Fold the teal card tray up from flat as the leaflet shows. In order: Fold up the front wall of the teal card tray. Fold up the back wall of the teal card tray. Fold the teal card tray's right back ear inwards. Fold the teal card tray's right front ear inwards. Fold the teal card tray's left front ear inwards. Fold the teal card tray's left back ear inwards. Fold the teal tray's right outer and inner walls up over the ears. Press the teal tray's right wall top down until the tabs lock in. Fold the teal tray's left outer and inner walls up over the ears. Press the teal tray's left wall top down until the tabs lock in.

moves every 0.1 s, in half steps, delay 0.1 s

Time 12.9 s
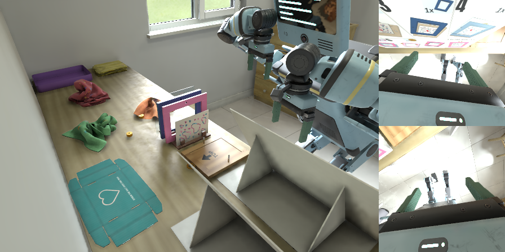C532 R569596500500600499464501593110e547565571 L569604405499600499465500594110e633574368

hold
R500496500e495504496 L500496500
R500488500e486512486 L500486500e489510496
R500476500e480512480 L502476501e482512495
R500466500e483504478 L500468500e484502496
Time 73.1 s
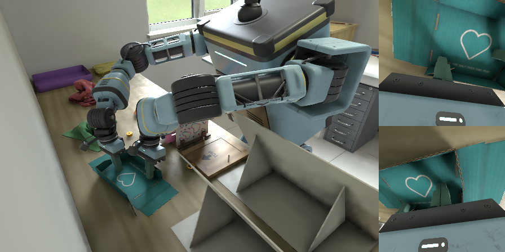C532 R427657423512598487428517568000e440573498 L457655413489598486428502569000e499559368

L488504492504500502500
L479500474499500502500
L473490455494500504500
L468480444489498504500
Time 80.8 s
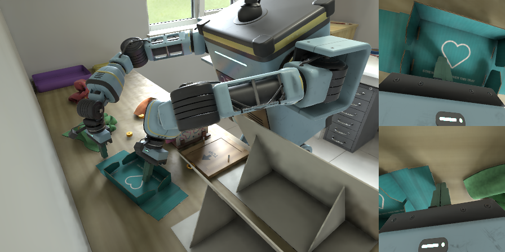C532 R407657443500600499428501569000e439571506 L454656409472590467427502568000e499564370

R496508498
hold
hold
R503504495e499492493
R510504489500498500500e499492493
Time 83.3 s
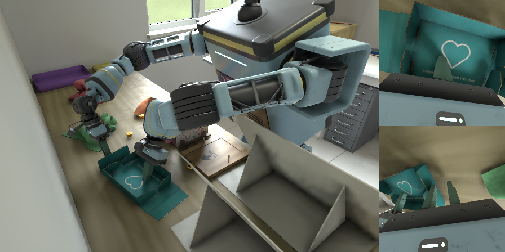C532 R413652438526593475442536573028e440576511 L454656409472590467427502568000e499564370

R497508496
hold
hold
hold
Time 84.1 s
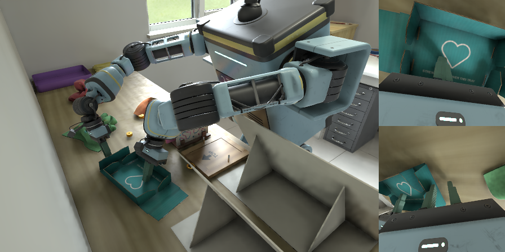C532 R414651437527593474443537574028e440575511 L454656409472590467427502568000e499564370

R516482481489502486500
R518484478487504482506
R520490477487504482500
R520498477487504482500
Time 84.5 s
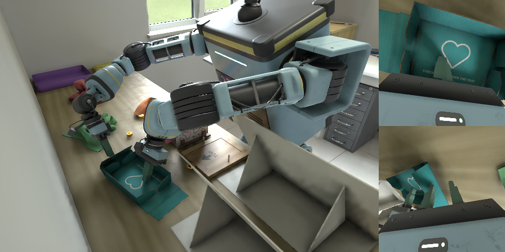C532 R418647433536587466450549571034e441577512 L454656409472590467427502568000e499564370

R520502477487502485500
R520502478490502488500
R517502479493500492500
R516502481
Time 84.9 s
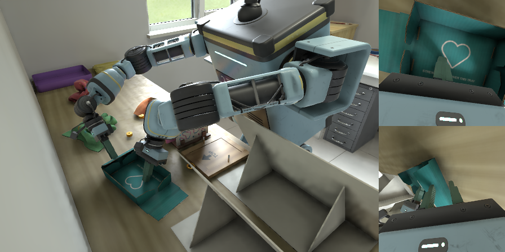C532 R424646428544579458456560567034e441581512 L454656409472590467427502568000e499564370

R512502486
R508502488503498504485e496488496
R504502493508498506500
R500504496513496509488
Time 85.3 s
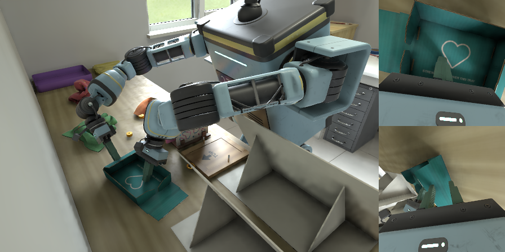C532 R426646425543581460454558567019e441579510 L454656409472590467427502568000e499564370

R498508499522494509500
R498510499530494511500
R496512498535492511500
R496512500535490511500
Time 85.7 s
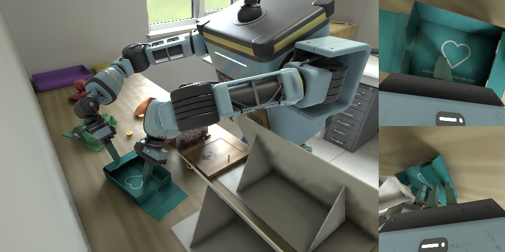C532 R427646425539589475448544574016e440574502 L454656409472590467427502568000e499564370

R496514500535488511500
R494516499532486512500
R494518499532484512500
R496522500533484510500
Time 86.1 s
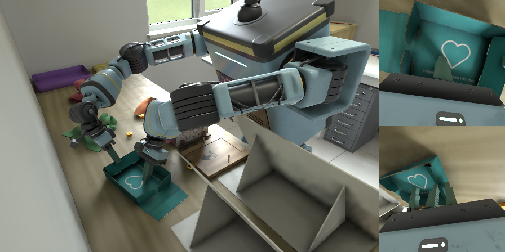C532 R426647425533594500438521576016e442572487 L454656409472590467427502568000e499564370

R496526500530484506500
R496528500525484503500
R496526500520488501500
R497524501515490501500
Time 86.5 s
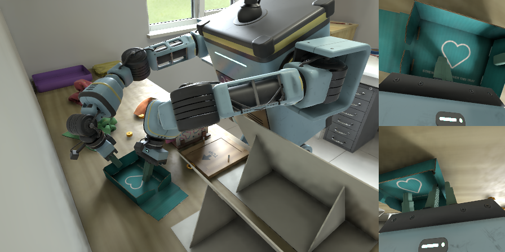C532 R426652424527594522429504571016e448575473 L454656409472590467427502568000e499564370

R496518503509494500500
hold
hold
R495506502500500500490
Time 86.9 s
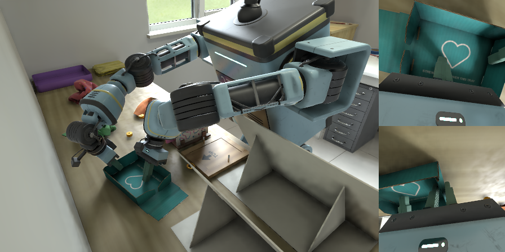C532 R426653424527592528427501568016e450577470 L454656409472590467427502568000e499564370

hold
hold
hold
hold
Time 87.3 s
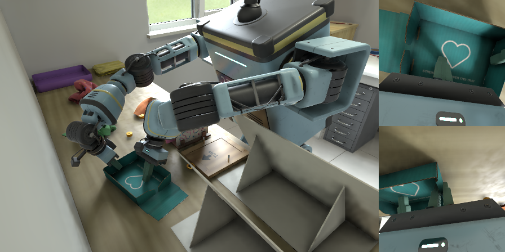C532 R426654425527592528427501568007e450577470 L454656409472590467427502568000e499564370

hold
R498506499500500500497
R499506497500500500506
hold
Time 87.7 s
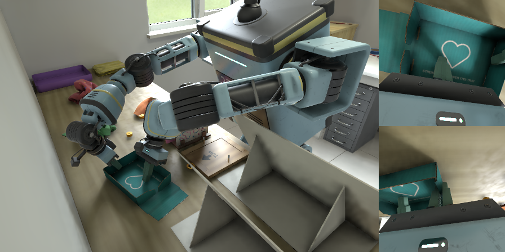C532 R426654425526592528427500568005e450577470 L454656409472590467427502568000e499564370

hold
hold
hold
hold
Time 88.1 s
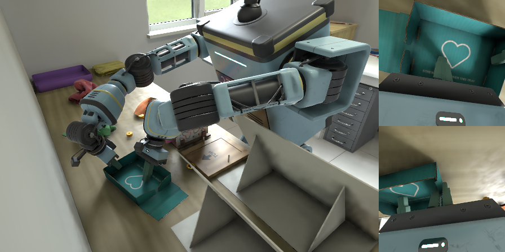C532 R426654425526592528427500568006e450577470 L454656409472590467427502568000e499564370

L500524500
L501510503502506496500
L504492506504514497500
L505470513504522500500
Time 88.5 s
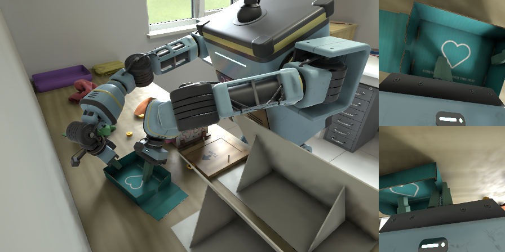C532 R426654425526592528427500568006e449577470 L454656409472590467429503570000e499563369

L503450517504528502500
L500454522502532501500
L497468525501532503500
L494476530501534503500
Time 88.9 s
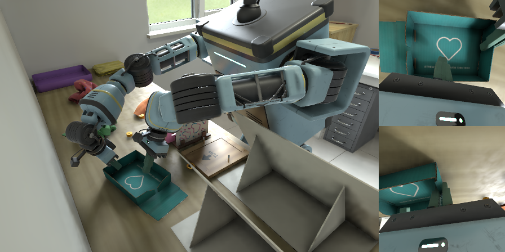C532 R425654424526592528427500568005e450577470 L454647414465590476445501584000e500555366

L493480532501534503500
L488484534500534504500
L483488539500534504500
L473494545499534506500e494492521
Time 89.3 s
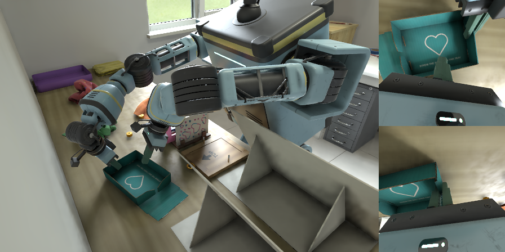C532 R425654424526592528427500568005e450577470 L452642421457589486468500595000e500552368

L463498548499530506500
L452504557499528506500
L443508561499526506500
L448506555499520506500
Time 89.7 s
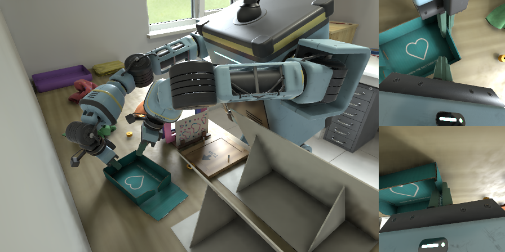C532 R426654424526592528427500568005e450577470 L442642434450587496493500600000e497554376

L459504542500512504500e492526530
L480504522499506502500
hold
hold
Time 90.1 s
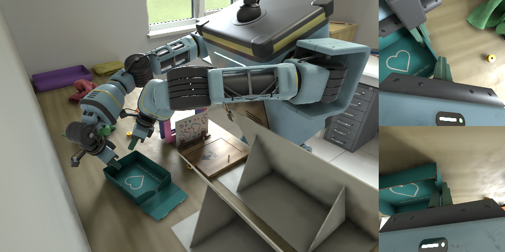C532 R426654424526592528427500568005e450577470 L437642440449586499499501600000e496557380

hold
R501504503500500500509 L499508497
L499514497
L499516497e501516498
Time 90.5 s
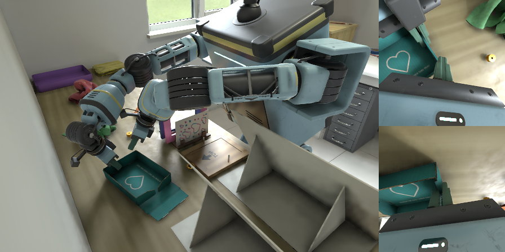C532 R426654424526592528427500568006e449577470 L436644439449586499499501600000e496558380

L500516500e501524494
L499518497e502528492
L499524497e501532494
L499532497
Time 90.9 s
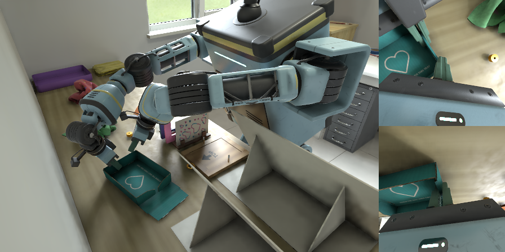C532 R426654424526592528427500568006e450577470 L437645439448585499499500600000e496562379

R500504500 L499536497
L499540497
L499542497
hold
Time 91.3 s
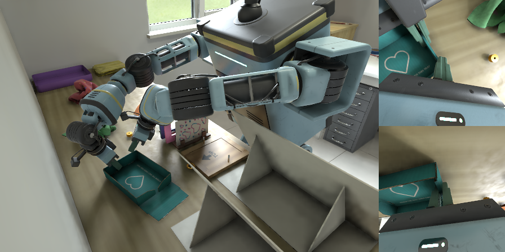C532 R426654424526592528427500568007e450577470 L437645439447585499499501600000e496563379

R500504500501500498509
hold
hold
hold
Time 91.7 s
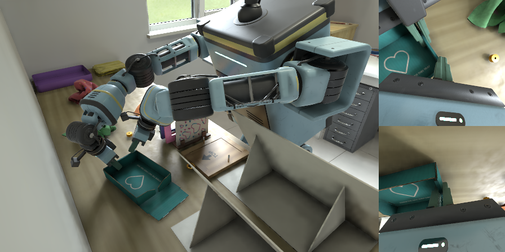C532 R426654424526592528427500568007e450577470 L437645439447585499499501600000e496563379

hold
L499520497
R500502500 L502504496
L507488495
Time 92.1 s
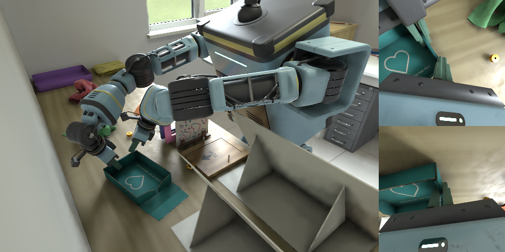C532 R426654424526592529427500568007e450577470 L437645439448585499499501600000e496563378

R499500502 L513476491
R496500503499500502500 L520478487503498499500
R496500503497500501500 L526490484504494497500
R490502506495498502500 L533498478506486492500
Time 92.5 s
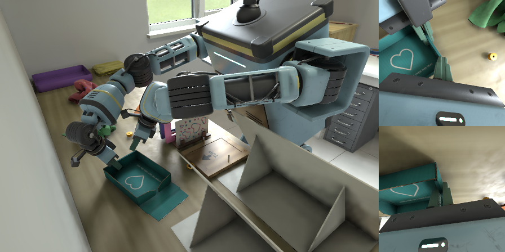C532 R425653425526592528427500568007e449576471 L441641436449586499497499600000e497559374

R486502511493496505500 L537500474509478487500
R482504513489496508500 L537500471512472486500
R481504515488496507500 L537500471512468486500
R479504516488496507500 L536502473510468485500
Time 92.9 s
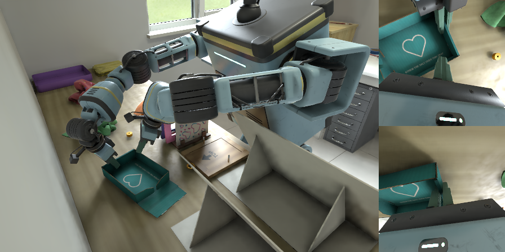C532 R423653427522595523425502566007e445574478 L448641431457590497480493598000e499559367

R478504514488494510500 L535502475511468483500
R479504514488494510500 L533502474511468483500
R479504516487494509500e488482539 L533502474510466485500
R478504518487494509500e487484540 L531502473507466486500
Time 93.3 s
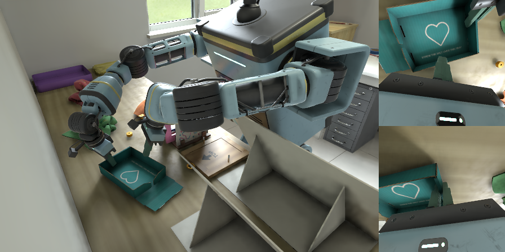C532 R418654430516598516423502563007e442571486 L455641425469595495456490589000e502560361

R476502517487494509500e489488541 L530502475505468485500
R478504518487494509500 L532504476506468483500
R473500518485494513500 L530498475505466485500
R472504520485494513500 L530500475504464484500
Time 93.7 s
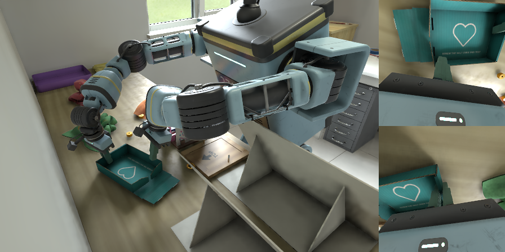C532 R412653434507600505419503559007e440569495 L463641419482598494431492572000e504561356

R471504522485492513500 L529502477503466486500
R471502522485492513500 L526502479502472487500
R471502522485494513500 L521502484501478489500
R473504518486494511500 L512500488499486493500
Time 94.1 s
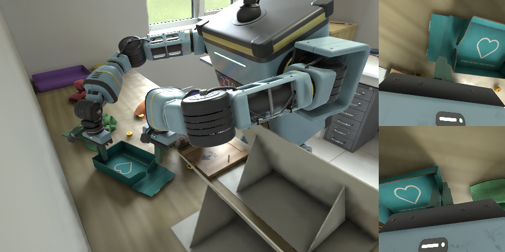C532 R407653438499600496417502555007e439568505 L468641415492599493418498557000e506562353

R479504516488496510500 L506502496500494496500
R486504511492496507500 L500500500501498498500
R490502506495498506500
hold
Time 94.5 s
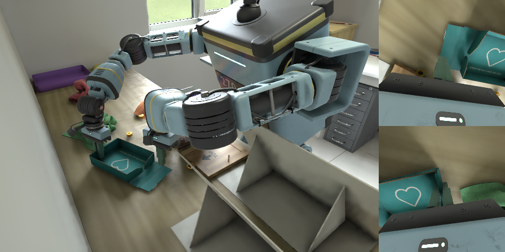C532 R403654441493599489415500553007e439568510 L469641414495600492415500553000e506562353

L500502500
hold
hold
Le497488505
Le493462514
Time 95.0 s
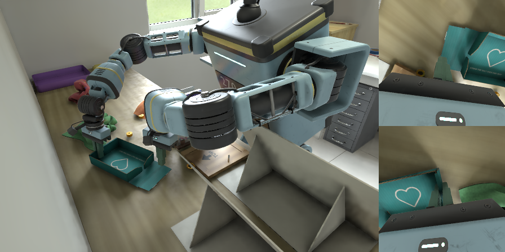C532 R403654441493599488415500553007e439567510 L469641414495600492415500553000e506561353

L499500502e489436526
Le489424535
L499498502e489424544
Le492428547
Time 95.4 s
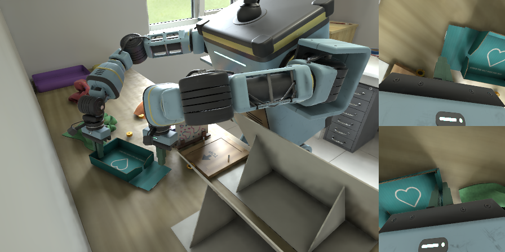C532 R403654441493599488415500553007e439567510 L469641414495600492415500553000e504546360

Le494438548
Le497436556
L502500501e498440562
Le499450560
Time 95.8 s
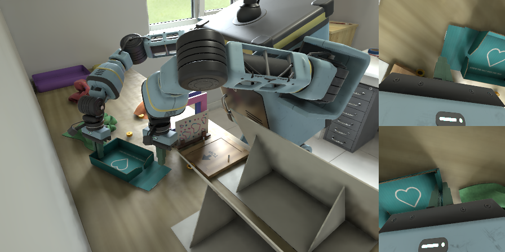C532 R403654441493599488415500553007e439567510 L469641414495600492415500553000e503532373

Le502470541
hold
hold
hold
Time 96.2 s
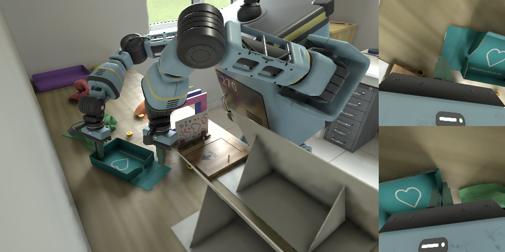C532 R403654441492599488415500553007e439567510 L469641414495600492415500553000e503528378

hold
R502502501498500499510
R503500499498500499513
R503496499
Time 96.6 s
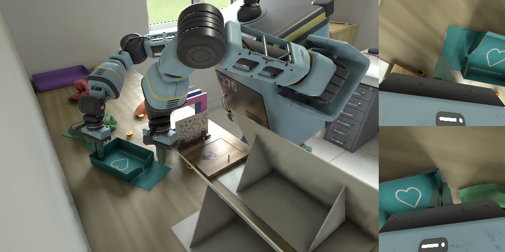C532 R403654442493599487415500553019e439567511 L469641414495600492415500553000e503528378

R501490498503500499500
R501476498503502499500 L502504501
R503462499504504497500 L503506499503500499500e500508487
R503456504504508496500 L505510498e497518479
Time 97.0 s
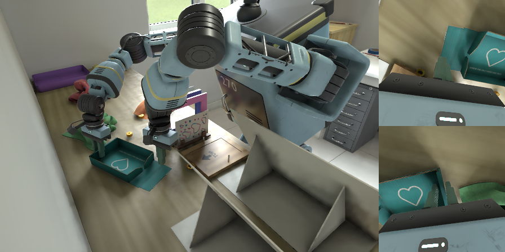C532 R403650441493599489416500554020e439565511 L469641414496600492415500553000e503529377

R504460502504510496495 L506516496504500497500e496526476
R508476502504510496500 L508520497504500497500e496528476
R515490501504512496481 L508522497505500498500e497526479
R530500497506514496500 L508524497505500498500e498528477
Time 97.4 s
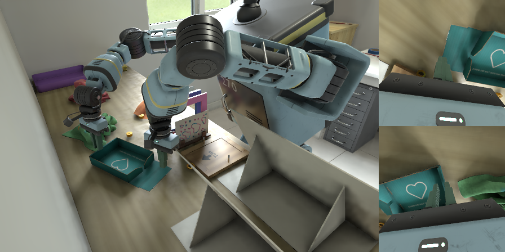C532 R405643442496600492420501560007e439562511 L471645413497600495415500553000e502535372

R542504492506516496500 L508526497504500496500e497532479
R545514491506516496500 L508528497504500496500e497534479
R539522493504514496500 L506526496e498532481
R534534495504512496500 L505524498503502499500e499530484
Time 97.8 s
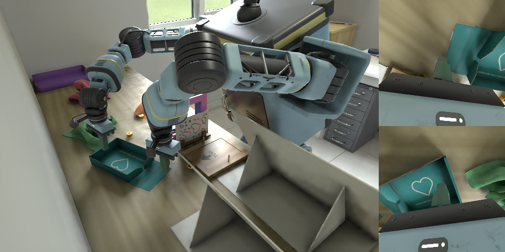C532 R413645440498600497427500569000e439561509 L473651413500600499415501553000e502542367

R528546498504510497500 L503524499e498526490
R519546498 L500526500e497530492
R509540500501502498500 L500528500e497532492
R501528498 L500520500e499526493
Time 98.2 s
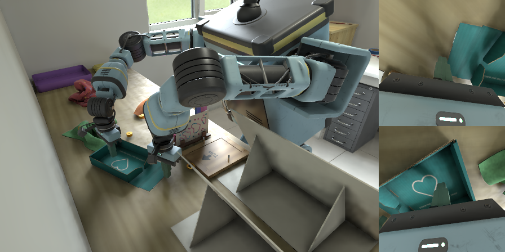C532 R418655440500600499432501573000e439566506 L473657413500600500416500554000e501548365

R502528501 L500516500e500524491
R500520500 L500510500e501516494
R500524500
hold
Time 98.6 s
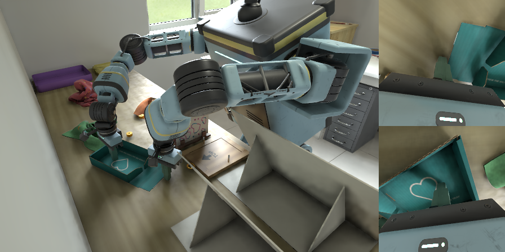C532 R418657440500600499432500573000e439567505 L473658413499600500416500554000e502551364

hold
L495508502
L488506505501498498500e499516497
L484504510e498524495
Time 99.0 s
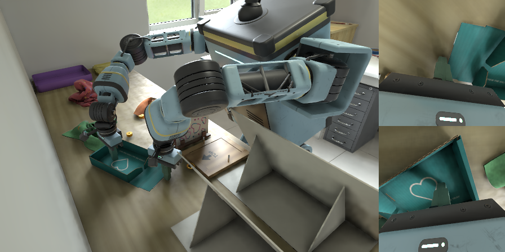C532 R418657440500600499432500573000e439567505 L473658413500600499415501553000e502552363

L479504512e499520497
L482504509e500510500
L484500505503500504500e500504500
L484496505504500506500
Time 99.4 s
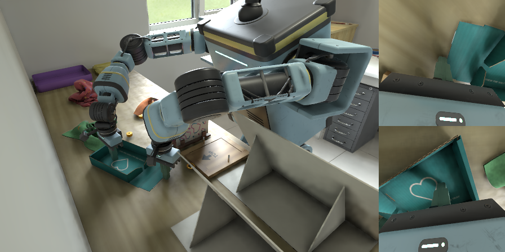C532 R418657440499600499432500573000e439567505 L472658413501600499415501553000e502554362

L484490505505500509500
L484484505507500512500e507488486
L484482505508500520500e512490475
L484484505509500527500e516496468
